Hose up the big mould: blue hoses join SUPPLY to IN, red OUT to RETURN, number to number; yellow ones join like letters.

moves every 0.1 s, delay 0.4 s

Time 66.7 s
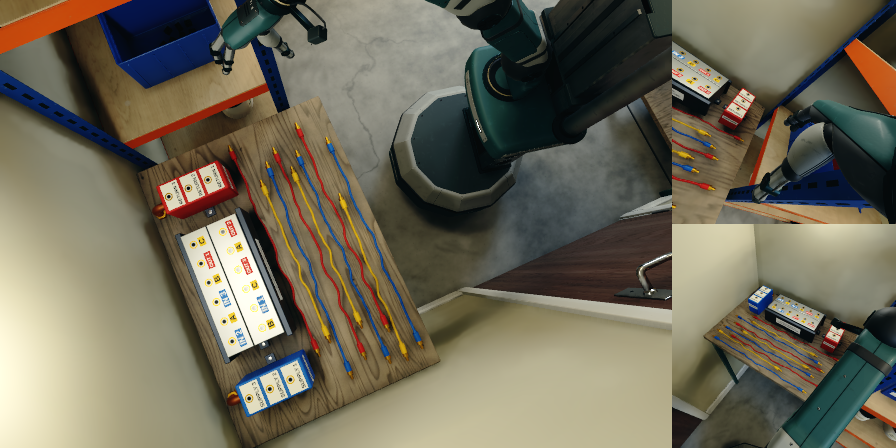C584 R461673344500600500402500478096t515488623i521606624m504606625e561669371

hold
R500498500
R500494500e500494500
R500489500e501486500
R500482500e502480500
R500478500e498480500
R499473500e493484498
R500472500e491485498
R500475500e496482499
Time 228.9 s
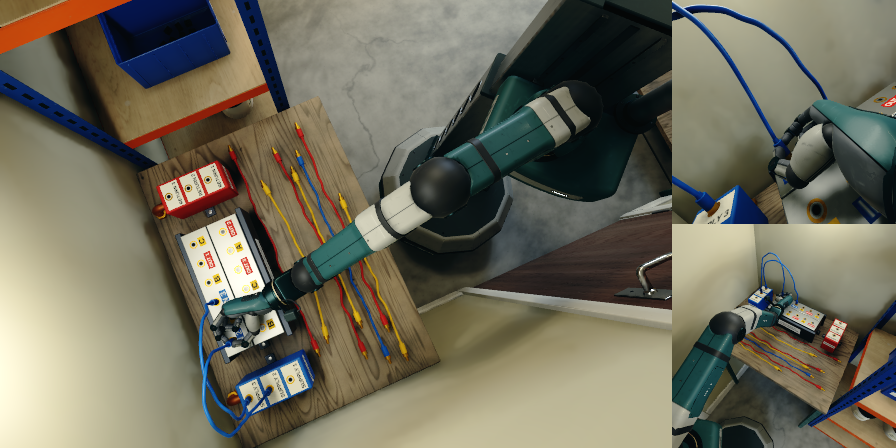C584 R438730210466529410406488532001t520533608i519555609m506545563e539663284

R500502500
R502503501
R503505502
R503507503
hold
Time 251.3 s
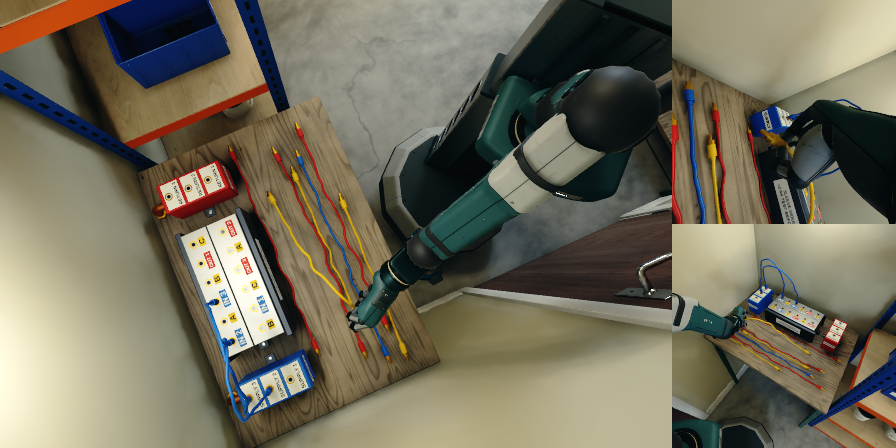C584 R507726231451587491462469413000t518536605i518557608m507544563e576616297

R477497502509494517500
R475498502509495516500
R475498502509495516500
R476498502510496517500
R475497502510496517500
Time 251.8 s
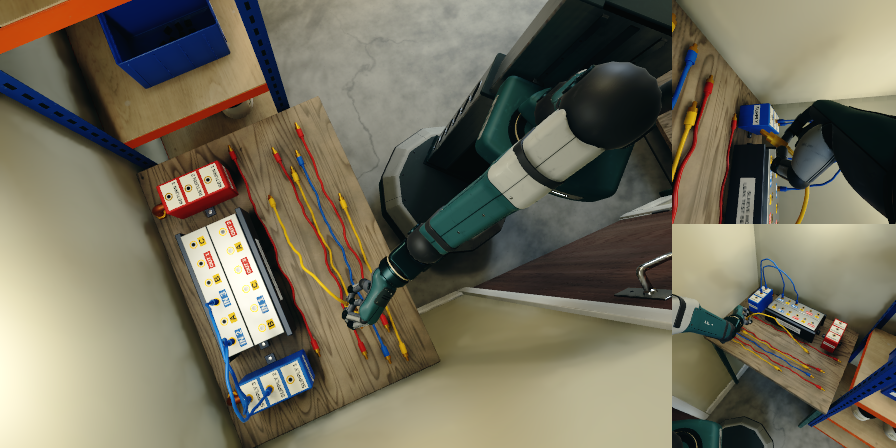C584 R500722233429570495483475405000t518536605i518557608m507544563e576616298

R475498502510497516500
R474498502510497516500
R470498498511497516500
R464500493510498515500
R458503483507499510500
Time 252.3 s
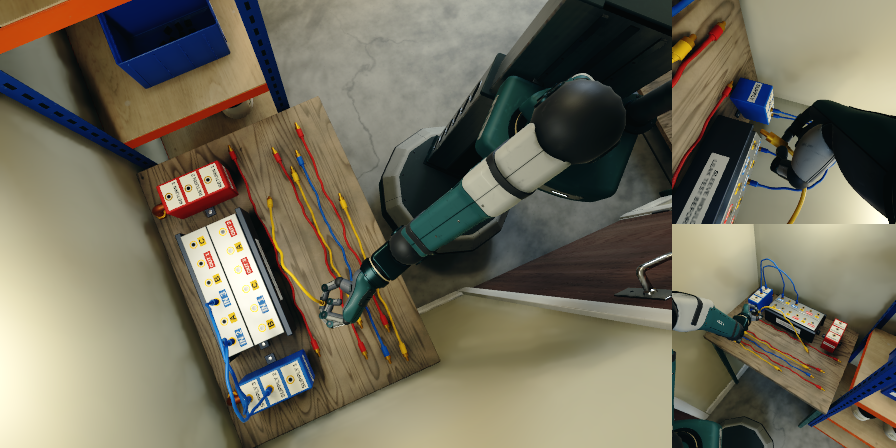C584 R487720234413549498495488401000t518536605i518557608m507544563e569620295

R455506474503500505500
R460508473
R467510476
R477510482
R485509487
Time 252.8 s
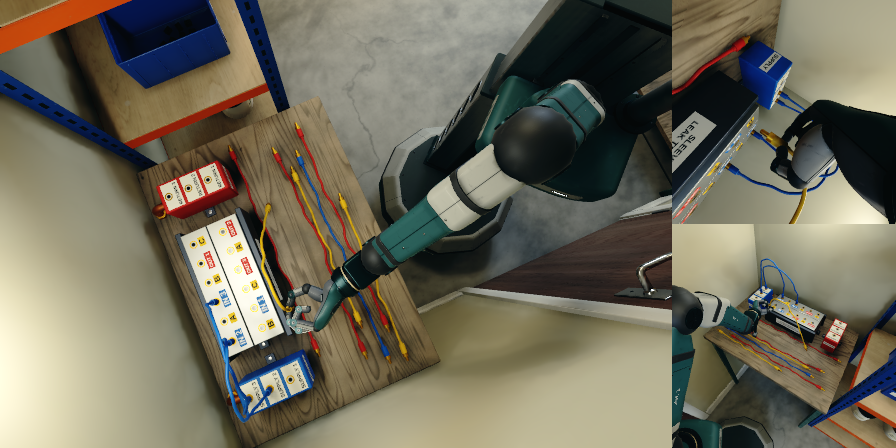C584 R467719229403525501500505400000t518536605i518557608m507544563e560629291

R493506493
hold
hold
hold
hold
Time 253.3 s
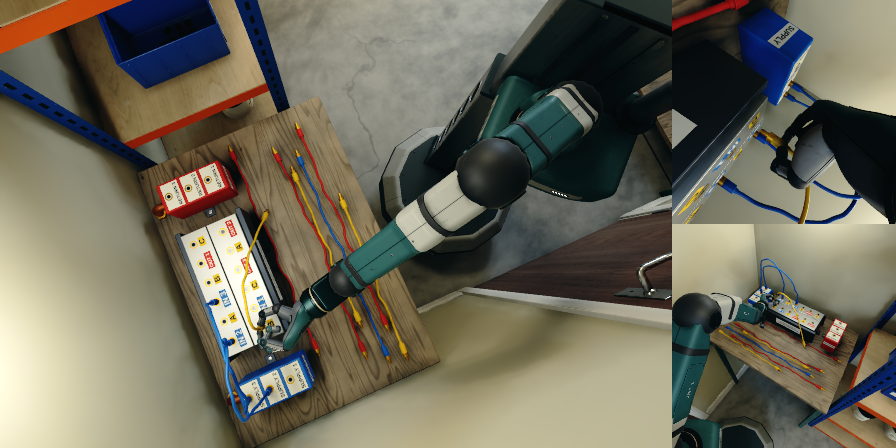C584 R453724219403524501500505400000t518536605i518557608m507544563e551641285

hold
hold
hold
hold
R500503500500500501500
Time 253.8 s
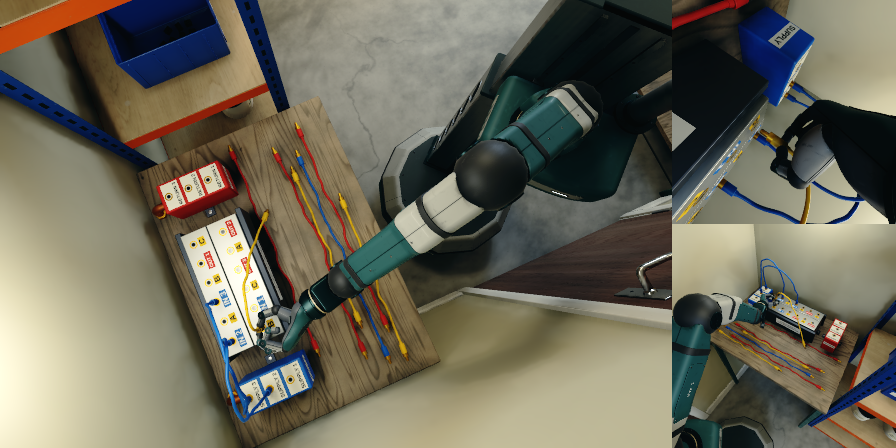C584 R453724219403525501500505400000t518536605i518557608m507544563e551642284

R501505500499500503500
R502506500499500503500
R502505500499500503500
R501505500
R500505500
R498503499
R497503498
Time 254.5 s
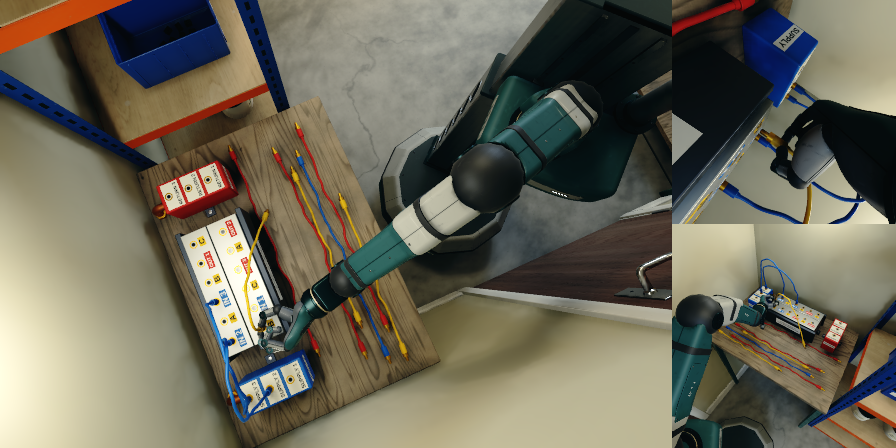C584 R453726219402522500500503400000t518536605i518557608m507544563e550644284

R495504497t504523485i506476480m500501499
R495504496
R496504497
R497504498
hold
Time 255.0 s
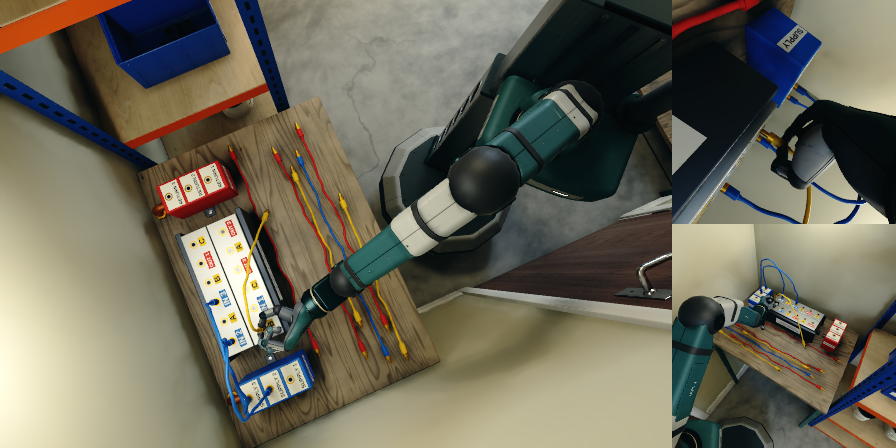C584 R453727219402520500500503400000t517536605i518557608m507544563e550645283

R501503501
R502504502
R502505502
hold
R500505501
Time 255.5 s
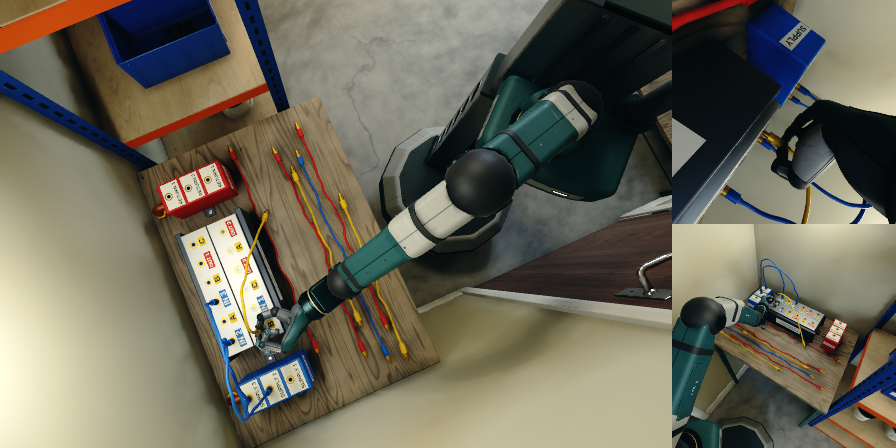C584 R452728218402520500500503400001t517536605i519557608m507545562e549647282

hold
hold
hold
hold
R499503500
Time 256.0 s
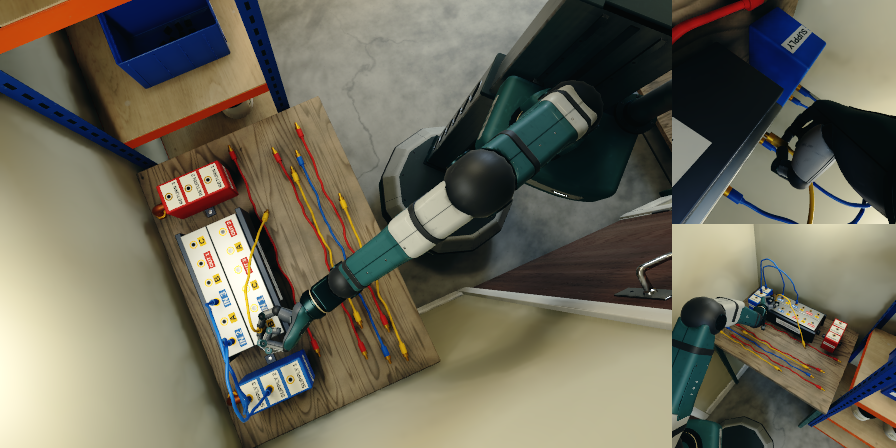C584 R452729218402520500500503400001t517536605i518557608m507545562e549647282

hold
R500504500
R502504501
R501505501
hold
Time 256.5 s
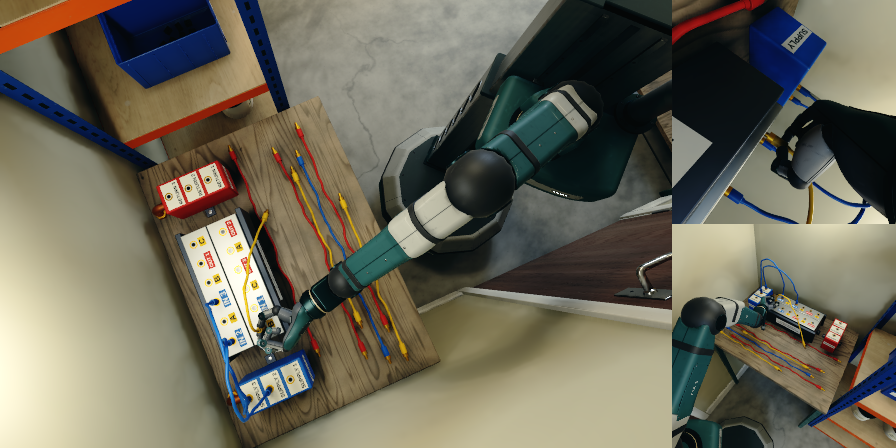C584 R452729218402520500500503400001t517536605i518557608m507545562e549647282

hold
hold
R499506500
hold
R500507501
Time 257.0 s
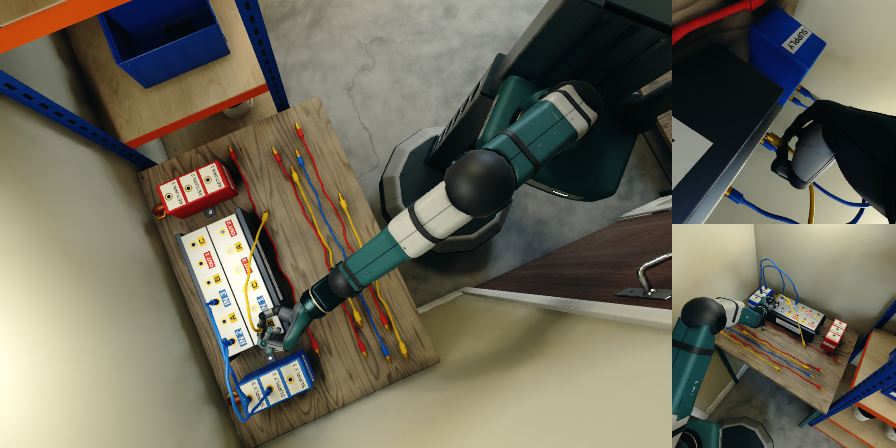C584 R452729218402520500500502400001t517536605i518557608m507545562e549647282

R501507501
R501507501
R500508501
hold
hold
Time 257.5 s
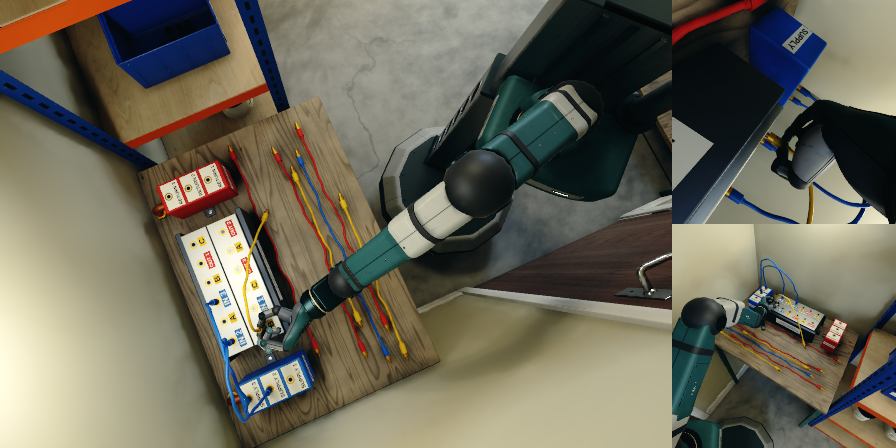C584 R452729218402520500500502400001t517536605i518557608m507545562e549648282

R500506500t504518490i505480485
Rt501506497i501492496
Rt500499500i500501500
R500505501t500497501i500503500
R499502501t500495501i499505500
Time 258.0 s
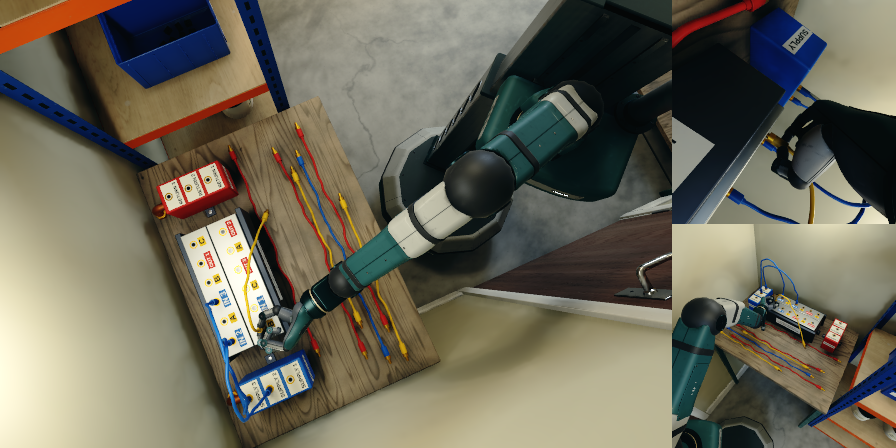C584 R452729218402520500500502400001t517536605i518557608m507545562e548648282

R499496500500500500500t501493501i499506499m500499505
R500492500m500498507
R500491500499500500500t501499500i500502500m500499508
R500492500m500499507
R500494500
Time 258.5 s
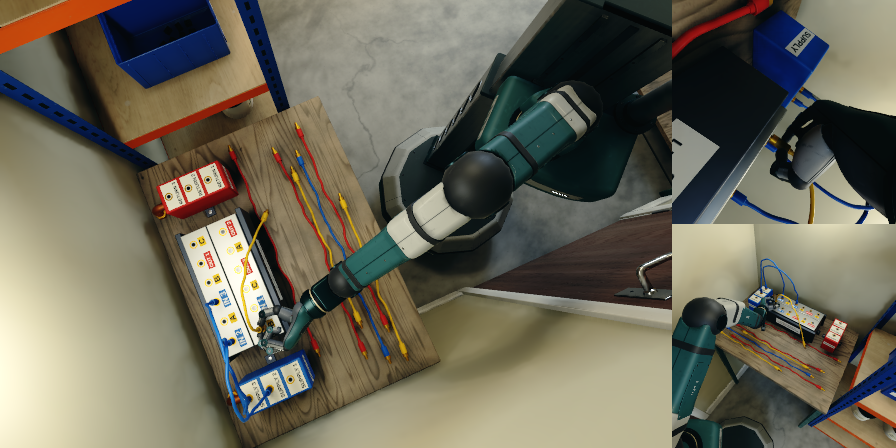C584 R452730218402521500500503400007t516531606i518561608m507545562e548648282

R500496500m500500503
hold
R500500500
hold
Rt500505500i500495500
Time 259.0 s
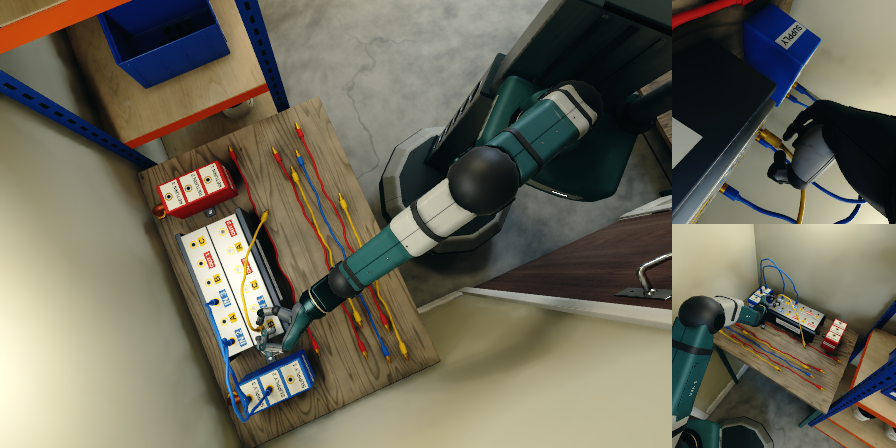C584 R452726218402521500500502400010t517529607i518564608m507543572e550645283

hold
Ri501495500
Ri501495500
Ri501495500
Rt500502500i500495500
Rt500503500i500495500
Ri500495500
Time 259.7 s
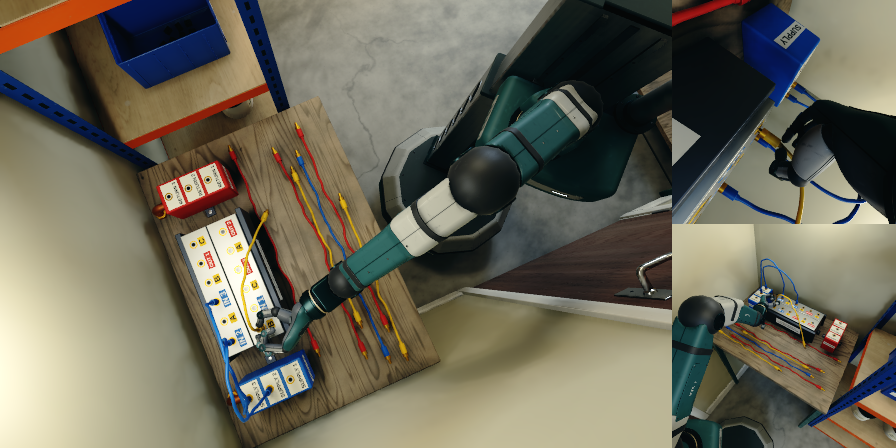C584 R452726218402521500500502400003t517533607i518560608m507544574e550645283

Rt500499499i500499499
Rt502512493i503488492m500500499
Rt504523484i505479482m500500497
Rt505529478i507474476
Rt505528479i507475478m500500497
